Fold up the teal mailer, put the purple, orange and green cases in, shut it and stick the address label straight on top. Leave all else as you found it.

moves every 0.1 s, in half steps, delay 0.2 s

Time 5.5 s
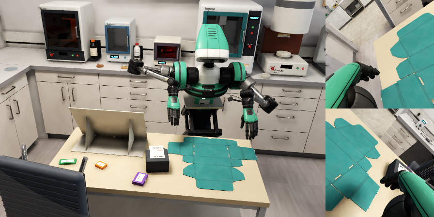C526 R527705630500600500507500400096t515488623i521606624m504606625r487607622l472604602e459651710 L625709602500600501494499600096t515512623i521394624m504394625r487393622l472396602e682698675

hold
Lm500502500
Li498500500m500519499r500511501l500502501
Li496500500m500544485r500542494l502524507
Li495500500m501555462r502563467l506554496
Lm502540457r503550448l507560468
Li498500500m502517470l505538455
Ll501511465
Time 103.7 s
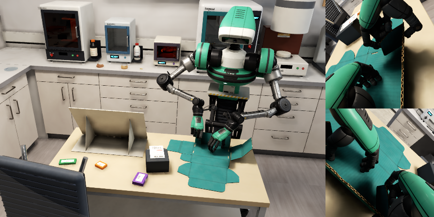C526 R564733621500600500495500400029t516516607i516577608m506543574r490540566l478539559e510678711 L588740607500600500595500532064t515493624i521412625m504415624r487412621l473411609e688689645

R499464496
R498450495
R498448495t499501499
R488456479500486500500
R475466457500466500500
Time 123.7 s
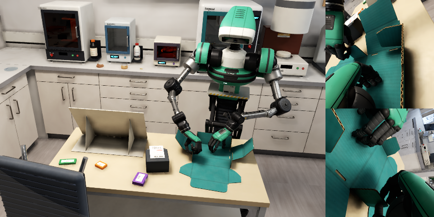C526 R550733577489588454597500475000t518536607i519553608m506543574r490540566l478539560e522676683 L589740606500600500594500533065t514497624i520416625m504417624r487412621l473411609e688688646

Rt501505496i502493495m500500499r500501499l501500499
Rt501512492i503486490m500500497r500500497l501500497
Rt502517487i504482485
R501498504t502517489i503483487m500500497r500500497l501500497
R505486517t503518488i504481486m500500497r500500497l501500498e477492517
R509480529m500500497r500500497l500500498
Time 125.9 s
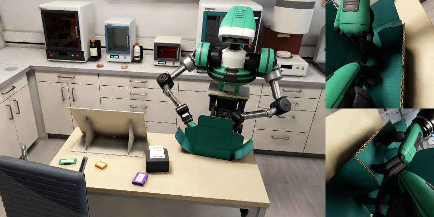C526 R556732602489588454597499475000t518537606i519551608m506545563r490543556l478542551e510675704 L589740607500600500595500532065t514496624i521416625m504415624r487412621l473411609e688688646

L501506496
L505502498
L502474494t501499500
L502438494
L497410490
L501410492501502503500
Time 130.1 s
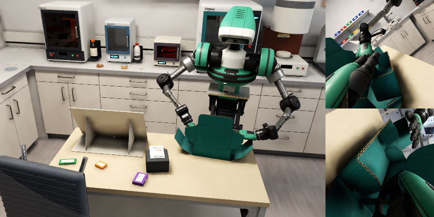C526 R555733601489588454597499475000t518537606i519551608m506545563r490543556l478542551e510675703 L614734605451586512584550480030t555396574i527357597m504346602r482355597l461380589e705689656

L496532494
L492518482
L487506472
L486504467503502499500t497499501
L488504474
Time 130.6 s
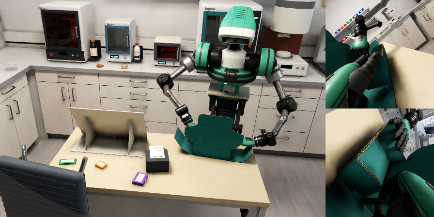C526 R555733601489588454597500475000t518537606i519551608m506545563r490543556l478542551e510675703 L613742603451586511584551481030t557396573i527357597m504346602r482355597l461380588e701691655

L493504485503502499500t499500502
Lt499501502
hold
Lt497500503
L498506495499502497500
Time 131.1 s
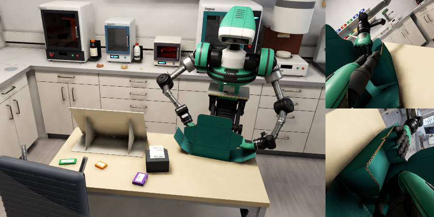C526 R555733601489588454597500475000t518537606i519551608m506545563r490543556l478542551e510675703 L612742599451586514584551481029t556396573i527357597m504346602r482355597l461380588e696691652

L493512485499506497500
L491520484505510498500t500502503
L493524495515512495500t502503503l499498497
L496524505515512493500t503503504l498498497
L498522506
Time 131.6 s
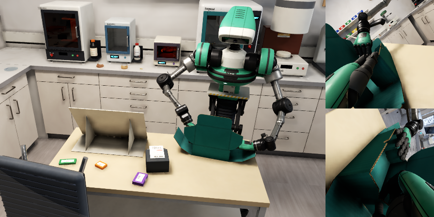C526 R555733601489588454597500475000t518537606i519551608m506545563r490543556l478542551e510675703 L611743597451585518583552478028t553394573i527357597m504346602r482355597l462378587e690689647

hold
Lt502503504l498503503
Ll497502500
Lt503504504l497504502
Lt503504504l497504502
Ll498502500
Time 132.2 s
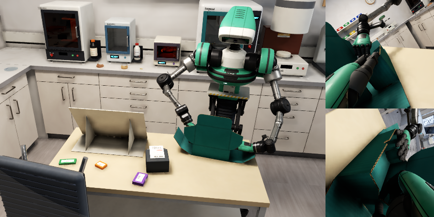C526 R555733601489588454597500475000t518537606i519551608m506545563r490543556l478542551e510675703 L611743598452584523582553477028t554395574i527357597m504346602r482355597l461376585e688689646

Ll498499497
L499518502t502504506l499497496
L499520502l500499499
R499502497500500500500 Lt502505507l501499500
Lt503505507l501500502
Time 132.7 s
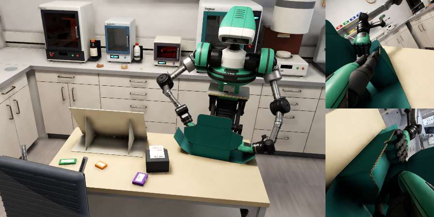C526 R555733601489588454597500475000t518537606i519551608m506545563r490543556l478542551e510675703 L610744598453585525583552479028t555395572i527357597m504346602r482355597l458377583e687689645

L499518504498502495500l501501502
hold
R499502497 Lt503506508l501503504
Lt503507509l501503504
Ll501503504
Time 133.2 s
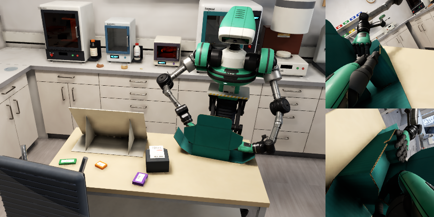C526 R555733601488588454597500475000t518537606i519551608m506545563r490543556l478542551e510675704 L610743598453585526583552479028t556395573i527357597m504346602r482355597l460377584e687688645

Lt503506507l501502502
Lt503506507l501501502
Rt501510495i502490494 Lt503507507l501501502
Rt500501500i500499500 Ll500501502
Rt500499500i500501500 Lt503506507l500501502
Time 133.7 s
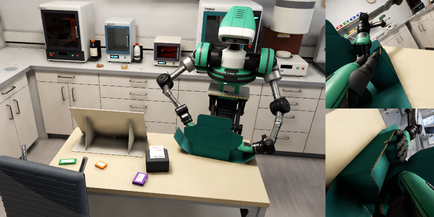C526 R555733601489588454597500475000t518537606i519551608m506545563r490543556l478542551e510675704 L610743598453585525583552479030t556396574i527357597m504346602r482355597l461377585e687688645

Rt500498500i500502500 Lt507507506
Rt500497500i500502500 Lt507507506l499502502
Rt500497500i499503500 L502524505t505506506l499504504
Rt499492501i498511500m500499504r500499504l500499503 Lt502505506l499505505
Rt499488500i498516499m500499506 L502526505l499502502
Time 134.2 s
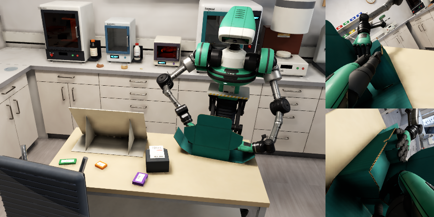C526 R555733601489588454597500475000t518534606i519554608m506545563r490543556l478542551e510675704 L610742598453585525582552478032t561399575i527357597m504346602r482355597l460376585e688688645

Rt498488500i498515499m500499504r500498507l501498506 L502524505t499503505
Rt499493501m500500506r500500504
Rt499499500m500500506r500501503l500500503 Lt499503505l500501500
Rr500500502l500500502 Lt498502505l500501500
Rt500501499 L502522505t497502505l500501499
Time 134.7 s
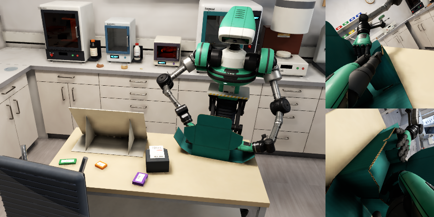C526 R555733601489588454597500475021t517521607i517571607m506543572r490542563l478539557e510675704 L610742598453585524582552478032t560399575i527357597m504346602r482355597l460378586e688688645

Rm500500501 Lt498502504l500501499
R502494501m500500501r500499501l501500501 Lt497501504l500501499
R506480508503500499500 Lt497501503l500501498
R506464513r500499501 Lt497501503l499500498
R503456514 Lt498502504l500501499
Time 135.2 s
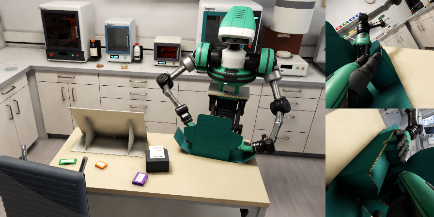C526 R555731602489588454597499475020t517522606i517572607m506543574r490540565l479539559e509675704 L610743598453585525583552478030t555396575i527357597m504346602r482355597l460377585e688688645

R503464510r500500501 Lt498502505l500500497
R501482504 L501518504t497502505l500500499
L499520502t499503505
L499520502
L501520503t500504505l501500502
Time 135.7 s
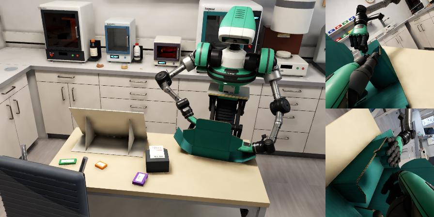C526 R556724604489588455597499475020t517522606i517572607m506543574r490540566l479539559e507672706 L610743598454585526583552478028t554395574i527357597m504346602r482355597l459377581e687688645

Lt499503505
Lt500504506l501501503
L501522503t502504506
Rt500500501i500501502 Lt501504506
Rt501496507i500506509m500500508 Lt499504506l499503504
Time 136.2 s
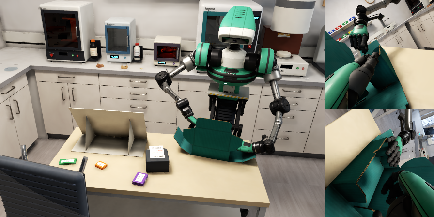C526 R556724604489588455597499475020t517522606i517572607m506543574r490540566l479539559e507672706 L610743598453585525582552478029t554395573i527357597m504346602r482355597l461375581e687688645

Rt501486515i501518516m499508527 Lt497503506
Rt501474516i505527514m499533545
Rt501472509i504523507m500557540 Lt499504506
Rt499482502i504514501m501547521 Lt499504507l498502504
Rt497493499i504505499m501528503
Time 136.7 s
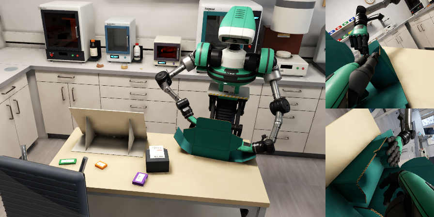C526 R556724604489588455597499475075t518497624i520601625m505574622r490540566l479539559e507672706 L610743598453585525582552477029t553395574i527357597m504346602r482355597l461375582e687688645

Rt497497499m501513499 Ll499504505
Ll499505506
Lt498503506l499505506
Rt500499500i500503499 Ll499506506
L502524501t498503505
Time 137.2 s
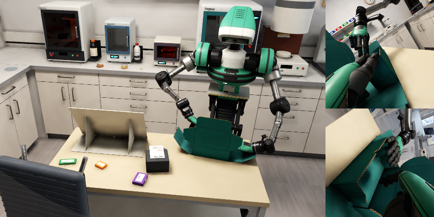C526 R556724604489588455597499475096t515488623i524603625m506606625r490540566l479539559e507672706 L610743598453585525582553477029t552396575i527357597m504346602r482355597l460376584e688689645

Ll498505505
L502522501l498504504
Ll498502503
Lt499503505
R497498497t500504501i500496501m500495500 Ll499502503
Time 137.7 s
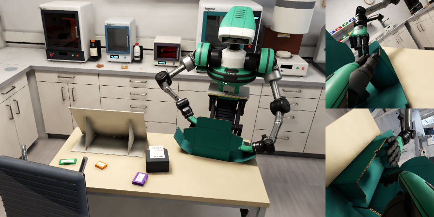C526 R556724604489588455597499475096t515488623i524605625m506606625r490540566l479539559e507672706 L610743598453585524582552477029t552396575i527357597m504346602r482355597l460378587e688689646

R490490499t500510501i500490501m500490500 L503526503t500502504l498503503
R482482502t500513501i500489500m500487500 Ll498504504
R476474506t500512501i500492499m500487500 L502526505t499502503
R473466510503500499500i500492499m500488500
R464458511505502493500i500489500m500488501 L503526503t500502503l497503502
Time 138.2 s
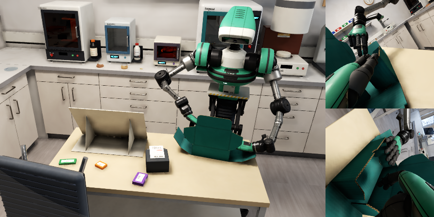C526 R553720605489588455597499475077t515500626i524592625m506592625r490540566l479539559e505670708 L610742598452585523582553476029t550395576i527357597m504346602r482355597l461378586e688689646

R457454512505504487500t500502498i500488500m500488500
R450458516507506481500t500507499i500490500m500495500 Lt502502503l497502501
R443466516507506479500t500510500i500495500m500495500 Lt501502502
R439478516509506480500t500511500i500497500 Ll497502501
R434490517509506480500t500504500i500496500m500496500r500500499 Lt501501502l496502500
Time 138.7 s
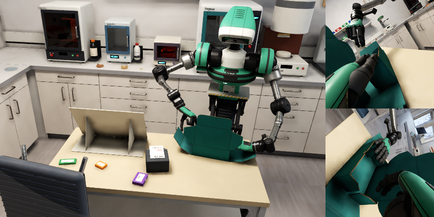C526 R543710610498591458595489472053t515510625i524577625m506578625r490540566l479539559e501663715 L610743599452585523582552476028t549395575i527357597m504346602r482355597l461378587e689689646

R432502518510506478500t500499500i500499500m500499500r501500500 Ll496502500
R432510518510506478500t500502500r501500500 Lt502502502l496501499
R433518516508508477500t501512498i500495499m500495498r500500499l500500499 Ll496501498
R434524517507508479500t500501500i500501500m500501500r499500499l500499500 Ll497500497
R434528517509506480500t499500500r499500500 Lt501502504l497500497
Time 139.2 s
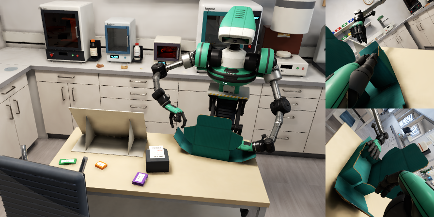C526 R526709616513593465590474465041t515518624i524574625m506574625r491540566l479539559e499661720 L610743599453585523582552476028t549394573i527357597m504346602r482355597l459377585e689689646

R439530516509506480500t499497501m500503501r500500501l500500501e504508495 Ll499500498
R443534516509506480500i500501500 Lt501503505l500501501
R452538517509508480500 Lt499503506
R470542513509508480500 Lt499504506l501501503
R490544505509506480500 Ll502501503
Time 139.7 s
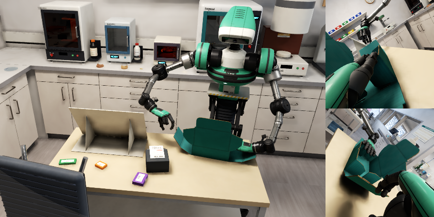C526 R512717621529591470581460458043t515518625i524576625m506576625r490540566l479539560e501664719 L610743599453585525583552478027t551394572i527357597m504346602r482355597l457376581e688689646

R507540498507506481500 Lt499504506l502502503
R518532496505506485500 Lt499503506l502502503
R520526497505504491500 Lt500503506l502502503
R516520497
R508512496 Lt499504506l501502503
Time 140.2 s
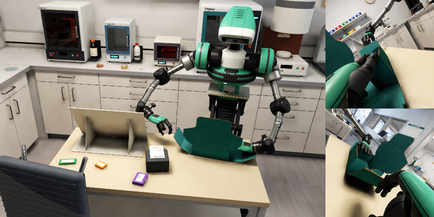C526 R513726622541587473573452451043t515518625i524576625m506576625r490540566l479539560e504671716 L610743599453585525582552478028t551394573i527357597m504346602r482355597l460377583e688689646

Lt499504507l500502503
hold
Ll499501502
hold
Ll499503503
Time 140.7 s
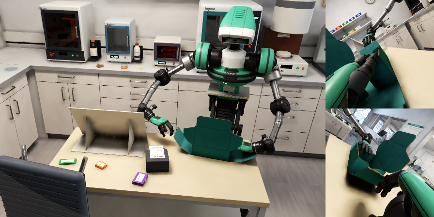C526 R515728622541588474572452451043t515518625i524576625m506576625r490540566l479539560e505671716 L610743599453585525582552478028t551395574i527357597m504346602r482355597l461376584e688689646

R501500498 Ll499503504
Ll499503504
hold
Ll499502503
R499502497 Lt500504505
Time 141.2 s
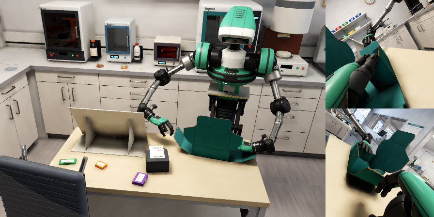C526 R515727622540588474573452451043t515518625i524576625m506576625r490540566l479539560e505671716 L610743599453585525582552477028t550395575i527357597m504346602r482355597l461376585e688689646

Ll498503503
hold
Lt500503504l498504504
Lt500502504
Lt502502504l497502502
